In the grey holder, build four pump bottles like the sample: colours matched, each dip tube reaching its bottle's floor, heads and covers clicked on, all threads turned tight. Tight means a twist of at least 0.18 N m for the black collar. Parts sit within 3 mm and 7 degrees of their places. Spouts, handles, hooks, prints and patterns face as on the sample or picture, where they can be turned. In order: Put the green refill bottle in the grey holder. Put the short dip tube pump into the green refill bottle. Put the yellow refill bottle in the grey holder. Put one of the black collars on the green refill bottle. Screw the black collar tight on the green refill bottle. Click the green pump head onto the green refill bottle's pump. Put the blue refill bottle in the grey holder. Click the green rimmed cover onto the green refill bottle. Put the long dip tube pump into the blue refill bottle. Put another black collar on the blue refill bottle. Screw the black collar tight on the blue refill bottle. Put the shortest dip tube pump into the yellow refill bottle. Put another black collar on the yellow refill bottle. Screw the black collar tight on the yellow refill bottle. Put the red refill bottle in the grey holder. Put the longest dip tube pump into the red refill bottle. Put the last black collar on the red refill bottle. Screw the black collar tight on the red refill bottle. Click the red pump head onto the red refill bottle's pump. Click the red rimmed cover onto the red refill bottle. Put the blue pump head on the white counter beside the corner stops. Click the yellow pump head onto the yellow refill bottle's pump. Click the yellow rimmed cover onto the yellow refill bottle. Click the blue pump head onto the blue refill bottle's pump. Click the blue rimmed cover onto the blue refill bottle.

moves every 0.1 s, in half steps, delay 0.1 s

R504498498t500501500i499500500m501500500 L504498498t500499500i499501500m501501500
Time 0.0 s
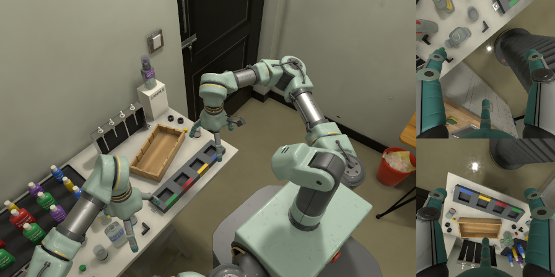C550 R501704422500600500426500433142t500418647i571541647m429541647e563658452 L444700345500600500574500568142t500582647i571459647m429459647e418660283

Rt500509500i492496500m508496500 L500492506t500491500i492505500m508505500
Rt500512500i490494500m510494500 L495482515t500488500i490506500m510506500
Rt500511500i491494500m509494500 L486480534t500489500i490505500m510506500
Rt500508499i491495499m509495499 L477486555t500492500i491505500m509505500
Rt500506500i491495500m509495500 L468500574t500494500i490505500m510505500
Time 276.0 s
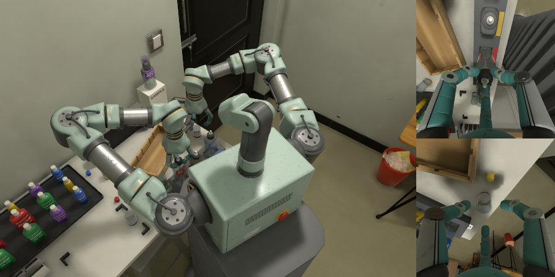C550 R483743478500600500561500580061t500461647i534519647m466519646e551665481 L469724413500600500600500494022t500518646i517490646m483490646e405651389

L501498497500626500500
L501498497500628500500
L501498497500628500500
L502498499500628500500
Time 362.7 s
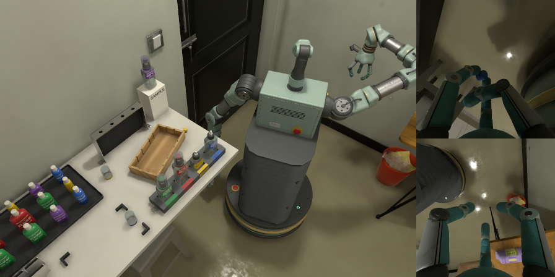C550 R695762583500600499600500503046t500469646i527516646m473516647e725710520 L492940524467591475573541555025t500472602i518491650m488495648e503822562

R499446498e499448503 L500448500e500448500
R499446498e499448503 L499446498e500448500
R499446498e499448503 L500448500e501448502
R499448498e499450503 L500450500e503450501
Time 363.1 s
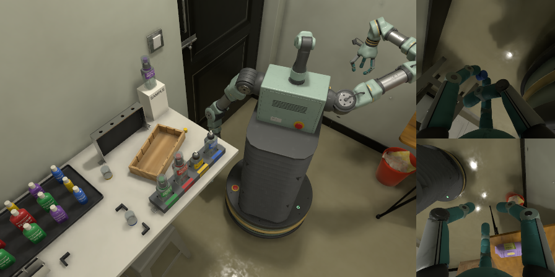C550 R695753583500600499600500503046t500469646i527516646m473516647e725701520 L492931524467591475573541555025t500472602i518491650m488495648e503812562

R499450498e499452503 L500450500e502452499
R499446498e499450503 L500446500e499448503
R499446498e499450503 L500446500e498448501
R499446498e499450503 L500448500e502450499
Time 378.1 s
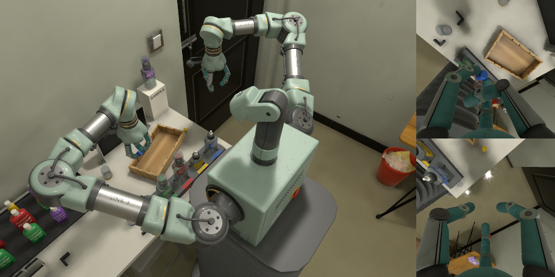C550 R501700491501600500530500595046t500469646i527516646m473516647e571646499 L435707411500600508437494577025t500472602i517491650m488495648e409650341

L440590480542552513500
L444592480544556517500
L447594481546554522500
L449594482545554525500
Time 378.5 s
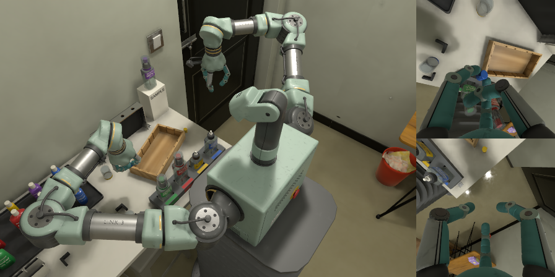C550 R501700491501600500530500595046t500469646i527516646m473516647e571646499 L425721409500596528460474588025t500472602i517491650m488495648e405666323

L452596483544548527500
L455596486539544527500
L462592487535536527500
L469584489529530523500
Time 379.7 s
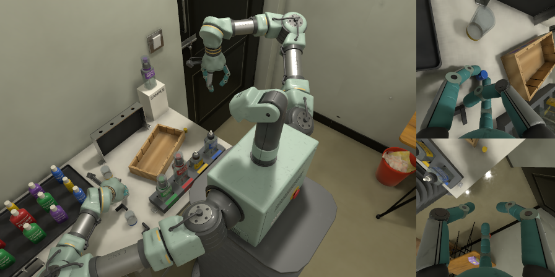C550 R501700491501600500530500595046t500469646i527516646m473516647e571646499 L410754406499574567518434573025t500472602i517491650m488495648e410691298

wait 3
L503496503
hold
L503496503
hold
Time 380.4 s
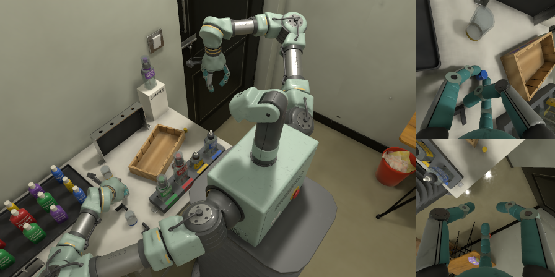C550 R501700491501600500530500595046t500469646i527516646m473516647e571646499 L410754406499574567518434573025t500472602i517491650m488495648e410691299

hold
hold
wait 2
L504506498
L504514498
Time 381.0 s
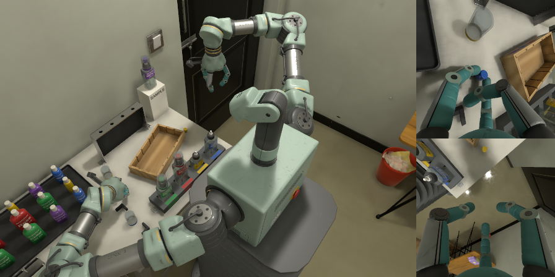C550 R501700491501600500530500595046t500469646i527516646m473516647e571646499 L410754406499574567518434573025t500472602i517491650m488495648e410691299

L504518498
L502518499
hold
hold
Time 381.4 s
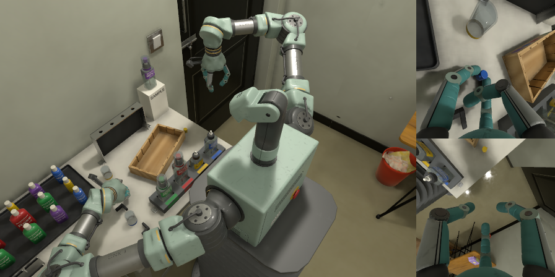C550 R501700491501600500530500595046t500469646i527516646m473516647e571646499 L411757406499574567518434573025t500472602i517491650m488495648e410692299

hold
Li504497500m496498500
Li504498500
hold
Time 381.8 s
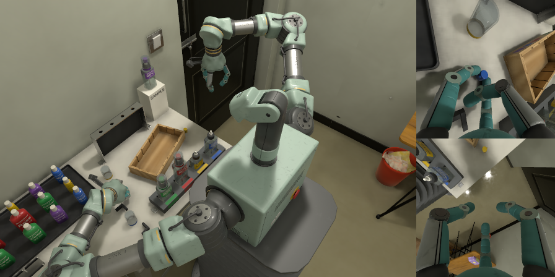C550 R501700491501600500530500595046t500469646i527516646m473516647e571646499 L411757406499574567518434573025t500472602i518490650m487495648e410693299

Li503498499m497497499
L502498499i503498499m497497499
Li503497499m497496499
Li502498499m497496500
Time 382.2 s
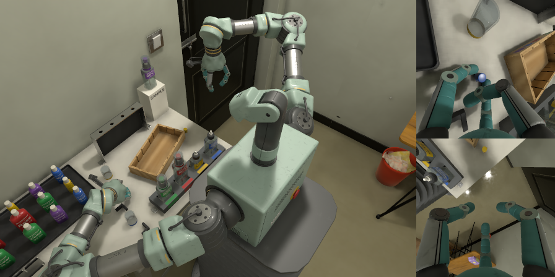C550 R501700491501600500530500595046t500469646i527516646m473516647e571646499 L411758406499574567518434573032t500472602i522488649m483492647e410693300

Lm496496500
Li499500498m496496500
Lm496496500
Lm496495500
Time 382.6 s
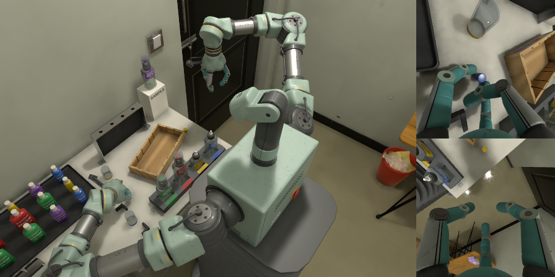C550 R501700491501600500530500595046t500469646i527516646m473516647e571646499 L410758407499574567518434573035t500472602i523486648m481490646e410693300

Lm495494501
Lm493493502
L503496497m494493502
L503484486
L503470475m497494502
L502458469496500500500m499497502
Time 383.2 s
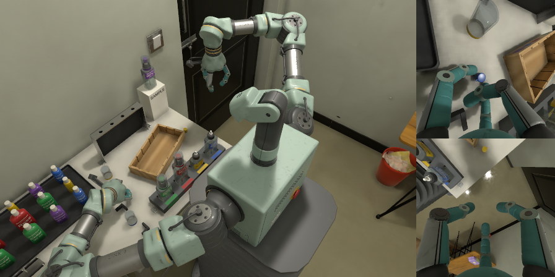C550 R501700491501600500530500595046t500469646i527516646m473516647e571646499 L411757406499574567518434573037t500472602i522487646m477487645e410692299

L502450473489500500500m501502500
L502450484476500499500m502504500
L502452495465500499500m502504499
L503454503459500500500i501500500
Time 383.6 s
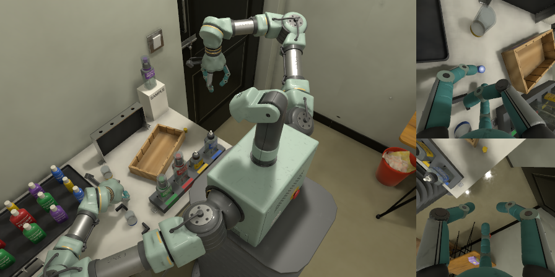C550 R501700491501600500530500595046t500469646i527516646m473516647e571646499 L411751402499577564517437576040t500472602i522487646m475483647e411687296

L502456506459500500500
L503460503465500499500
L503468501474500500500e486456551
L501480497485500500500
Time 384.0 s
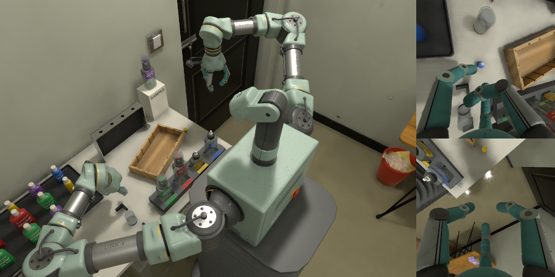C550 R501700491501600500530500595046t500469646i527516646m473516647e571646499 L411743401499591542517458589038t500472602i523487646m477486646e407678307

L501490497
hold
hold
L502498499
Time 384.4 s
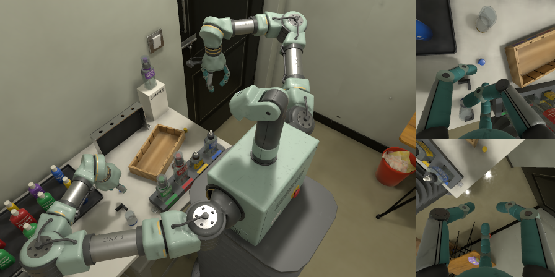C550 R501700491501600500530500595046t500469646i527516646m473516647e571646500 L411741401500593536517464592039t500472602i523487646m477486646e406675310

Lt500511519i496502500m504503500
Lt500546541i501500500m499500500
Lt500547538
Lt500540524
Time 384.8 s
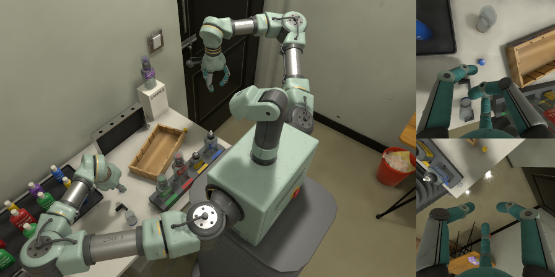C550 R501700491501600500530500595046t500469646i527516646m473516647e571646499 L411741401500593536517464592028t500484622i522488646m478488646e406675310

Lt500521508i501499500m499499500
hold
hold
hold
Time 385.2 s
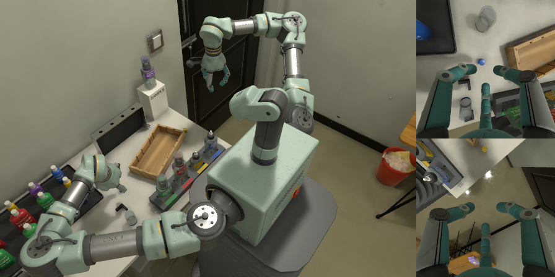C550 R501700491501600500530500595046t500469646i527516646m473516647e571646499 L411741401500593536517464592038t500526646i524486646m476486647e406675310

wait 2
R490494496500496500500t500502500i497498499m504498499 L497482503496500502500t500509500i507496500m493496500
R475494491500488500500t500511497i486492495m515492494 L492468512492500501500t500512500i510494500m490494500
R450516484500476500500t500502500i497498499m504498499 L478458531485498500500
R433548480500464500500t500512496i485491494m515491494 L467460546478498498500
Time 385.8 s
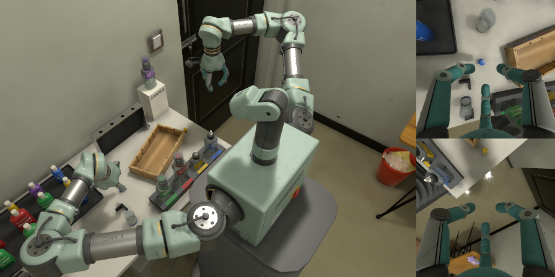C550 R499700491501600500528500596038t500472646i523514645m477513645e569645499 L410738402499594534517466593051t500534647i528484647m472484647e406673312

R419582477500452500500t500496502i506503503m494503503 L457468559471496499500
R415600477499440503500 L453476565469498498500
R417610476499432503500 L452486567468496500500
R423612476499428503500 L452492567470496500500
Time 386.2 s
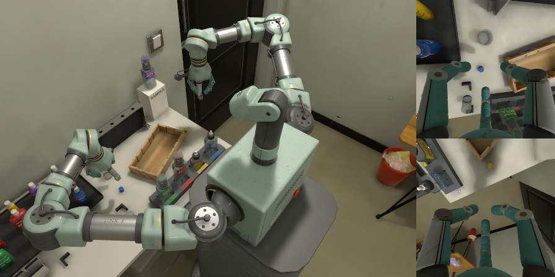C550 R486712487501600500502500600032t500474646i520512645m480511645e555649500 L403733411500598519515481597062t500539647i534481647m466480647e405666329

R429616475501432502500 L458504561475496502500
R437618478501438502500m499501500 L462514550481498501500
R450616484501450502500 L476532531487498501500
R465606489501464502500 L488542514
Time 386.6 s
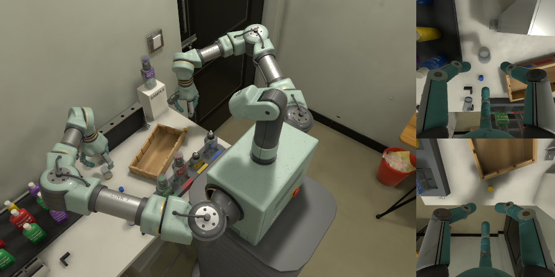C550 R472732484501600500461500592040t500472647i525514647m476514646e539659500 L395734422500600503513497599062t500539647i534480647m466480647e407663350

R484586492501480502500 L499546503
R493564494 L501538497
R501536497 L503524497
R504514498500500500500
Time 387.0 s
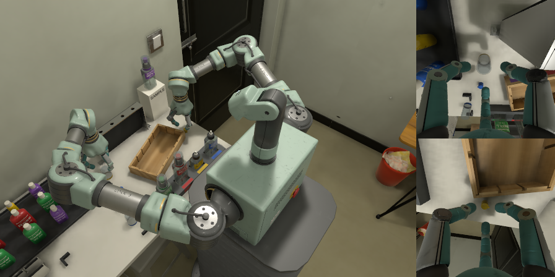C550 R468749482500600500446500584041t500472647i525514647m475514646e533669499 L393741424500600500512500599062t500539647i534480647m466480647e408668355

hold
hold
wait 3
R503498501
L501498497
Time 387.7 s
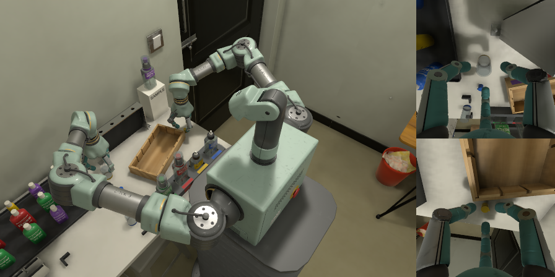C550 R468752482501600500446500584041t500472647i525514647m475514646e533670500 L393743423500600500512500599062t500539647i534480647m466480647e408669355

hold
hold
hold
R504512500t500505500i496498500m504498500
R508526503499500503500
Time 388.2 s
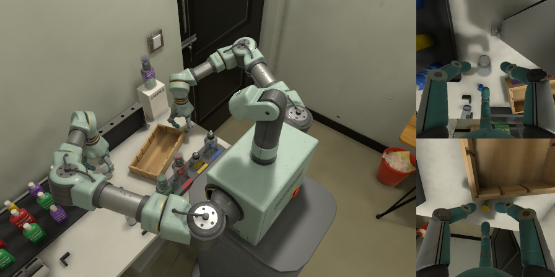C550 R468752483500600500446500584041t500472647i525514647m475514646e533670500 L393743423500600500512500599062t500539647i534480647m466480647e408669355

R508536503t500505500i496498500m504498500
R506534500t500505500i496498500m504498500
R504522498t500505500i496498500m504498500
Rt500505500i496497500m504497500
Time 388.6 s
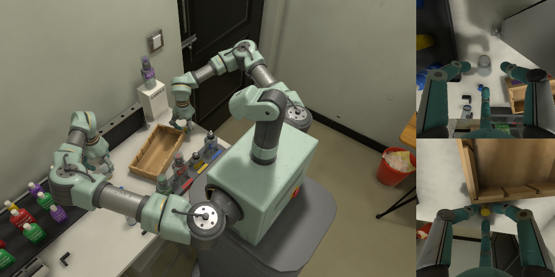C550 R469756483500600500446500584032t500477647i521512647m479512646e534674500 L393743423500600500512500599062t500539647i534480647m466480647e408669355

Rt500505500i496497500m504497500
R501496497t500505500i496497500m504497500
Rt500505500i495498500m504498500
Rt500505500i495498500m504498500
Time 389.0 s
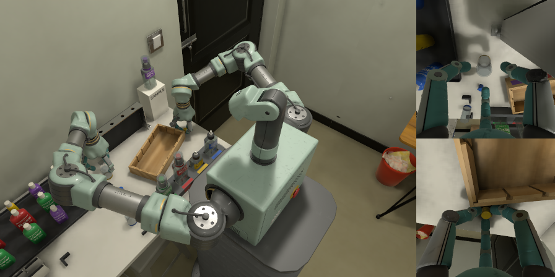C550 R469759483499600500446500584020t500483647i516509647m484509647e533675500 L393743423500600500512500599062t500539647i534480647m466480647e408669355

Rt500500499i499500500m504498500
Rt500502499i498498499m501499500
Rt500507497i492494495m507496496
Rt500512495i486491492m512493493
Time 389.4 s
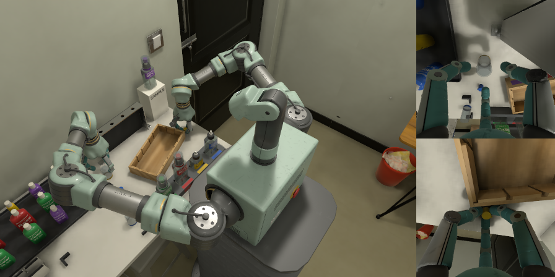C550 R469758483499600500446500584015t500485647i515509648m487507647e533675500 L393743423500600500512500599062t500539647i534480647m466480647e408669355

Rt500510495m511494493
hold
hold
R501474497
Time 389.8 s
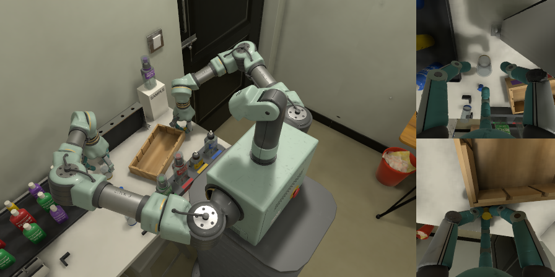C550 R469759483499600500446500584012t500487646i513508647m488507646e533675500 L393743423500600500512500599062t500539647i534480647m466480647e408669355

R501448497500502500500i488492493
R503424492500512500500
R506420482500530500500
R513424462499560498500
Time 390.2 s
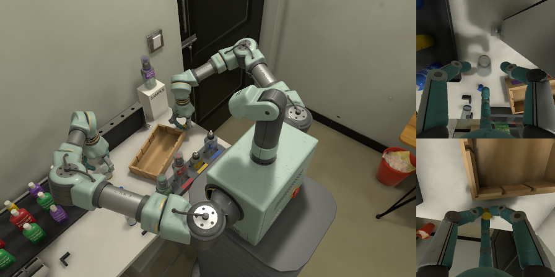C550 R469752483499600500447500585012t500487646i513508647m488507646e534671500 L393743424500600500512500599062t500539647i534480647m466480647e408669355

R516432446499586498500
R521442435499606498500
R520450433500614500500t500510495i486491492m512494493
R520458433500616500500t500512494i485490491m514493492
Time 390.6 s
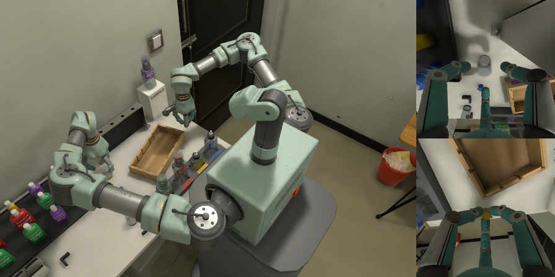C550 R471740475500600500489500599012t500487646i513508647m488507646e536665500 L393743423500600500512500599062t500539647i534480647m466480647e408669355

R519464436500616500500t500513494i483489490m515492492
R519468436499618498500
R517470437499618498500
R517470437500618500500
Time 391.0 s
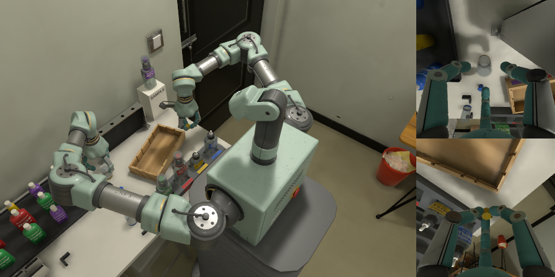C550 R474733464500600500557500582012t500487646i513508647m488507646e534665500 L393743423500600500512500599062t500539647i534480647m466480647e408669355

R519470436500618500500
R521472435500618500500
R522474433499618498500
R520474429500616500500
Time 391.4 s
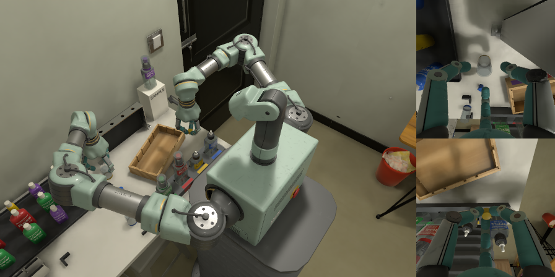C550 R477728453500600500597500525012t500488646i513508647m488507646e531666498 L393743423500600500512500599062t500539647i534480647m466480647e408669355

R521476426500614500500
R521478424500604500500
R522484428499590498500
R519494440499568498500
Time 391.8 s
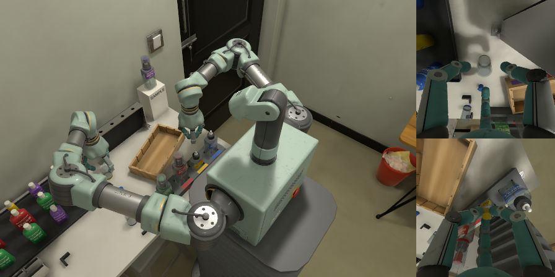C550 R481724440500600500591500458012t500488646i513508647m488507646e523669495 L393743423500600500512500599062t500539647i534480647m466480647e408669355

R514502455500548500500i484488490m516493491
R509506475500526500500
Rt500509496i488491494m511496495
hold
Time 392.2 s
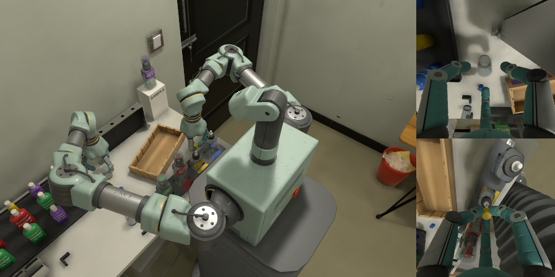C550 R483724432500600500573500431012t500488646i513508647m488507646e517673492 L393743423500600500512500599062t500539647i534480647m466480647e408669355

Ri488491493
Rm510495494
hold
hold
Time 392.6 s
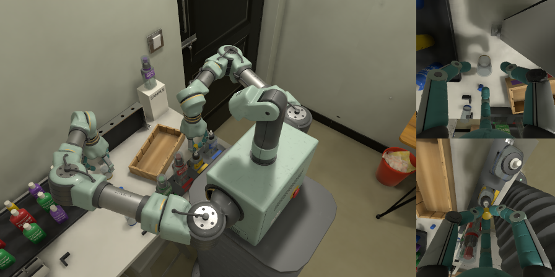C550 R483724431500600500571500430012t500487647i514508647m488508646e516673492 L393743423500600500512500599062t500539647i534480647m466480647e408669355

R501508497503500497500 L502514495t500495500i496503500m504503500
R501518497506500493500 L501532493
R500524496 L501546493498500501500t500495500i496502500m504503500
R501520497i487492492m510494495 L500546496t500495500i496502500m504502500
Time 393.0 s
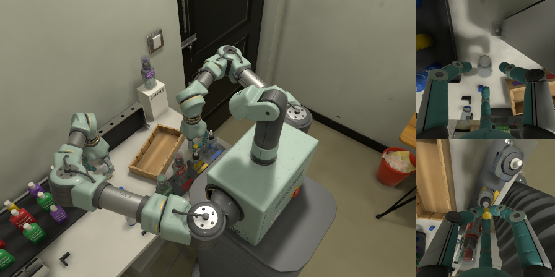C550 R483726431502600501571500430012t500487647i514508647m488508646e515673491 L393745423500600500512500599056t500535646i531482647m469482647e408670355

R501516497 L502542499t500495500i496502500m504502500
R504512498 L504534500t500495500i496502500m504502500
R504508498 L504520500t500495500i496502500m504502500
R504508498 L504508498t500495500i496502500m504502500
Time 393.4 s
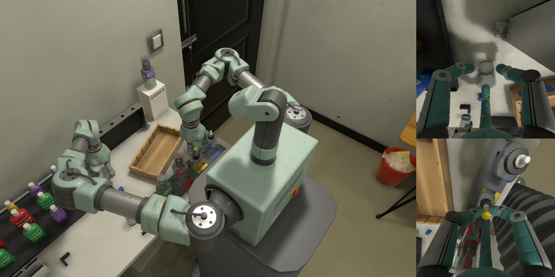C550 R483729431503600503571499430012t500487647i513508647m487507646e514675490 L392753423500600499512501599046t500530646i527484646m473484647e408675356

Rt500511494i486492492m512494493 Lt500495500i496502500m504502500
Rt500512494i485491492m514493493 Lt500495500i496502500m504502500
Rt500513493i483490490m515492491 Lt500495500i496502500m504502500
Rm515492492 Lt500495500i496503500m504502500
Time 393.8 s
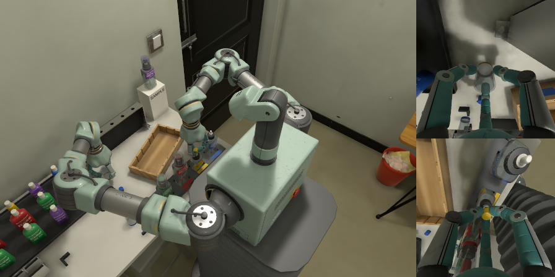C550 R483730431503600503571500430012t500487646i513508646m488507646e514676491 L393755423500600499512501599036t500524646i523486646m477487647e408676356

Lt500498499i497502499m503502499
R502504499t500516492i480487487m518490489 Lt500494497i491506496m509506496
R502510499t500524485i470481477m528484479 Lt500489494i485509492m515509492
R502518499t500527482i466479471m532482474 Lt500487494i483510491m516509491
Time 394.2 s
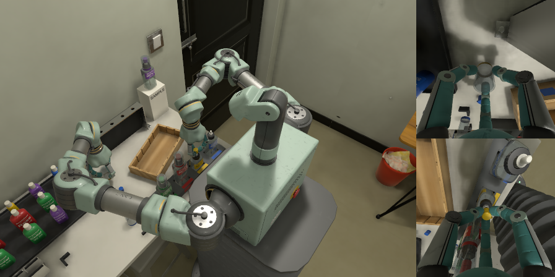C550 R483730431503600503571500430012t500488646i513508646m488507646e514676491 L393755423500600500512501599032t500522647i521487647m479488647e408676356

R504524498 Li484509492m516508492
R504528498
R504526498t500527482m531483474 Lt500493497i489506495m510505496
hold
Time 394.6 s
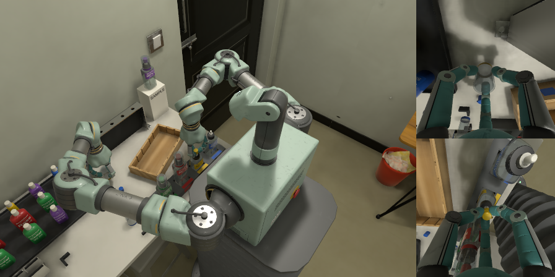C550 R483732431503600503571500430010t500489646i513508646m489506645e514677491 L393755423500600500512500599029t500521646i521488646m480489646e408676356

hold
Lt500492497
hold
R504512500t500520488i472484480m524487483
R504504500t500507496i489494495m509495495
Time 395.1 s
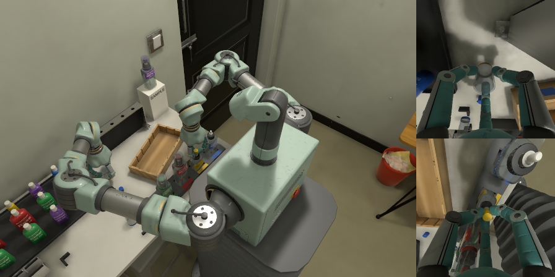C550 R482733431503600503571500430009t500489645i514508646m490505644e514678491 L393755422500600500512500599030t500521646i521488646m479489646e408676356

R504494500t500499500i500500501m499500500
R504484500t500498500i501501500m498501500
R504472500t500497500i502501500m498501500
R504462498t500497500i503501499m498502500
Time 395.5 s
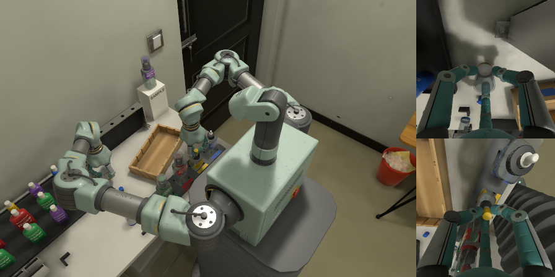C550 R483732431503600503571499430015t500486646i516509647m487506644e514677491 L392755423500600499512501599030t500521646i521488646m479489646e408676356

R504458498t500492500i504503499m494504501
R503468497m494504502
Rt500495501i501501500m496503502
R502494499
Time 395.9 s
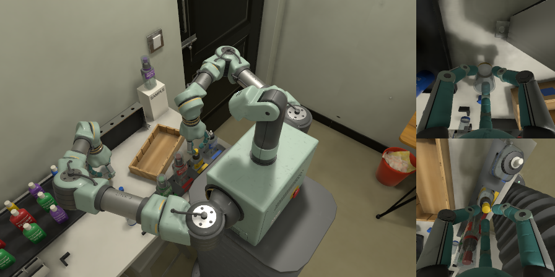C550 R483726431503600503571500430027t500479646i520511646m482510646e514673491 L393755423500600500512500599030t500521646i521488646m479489646e408676356

hold
hold
hold
hold
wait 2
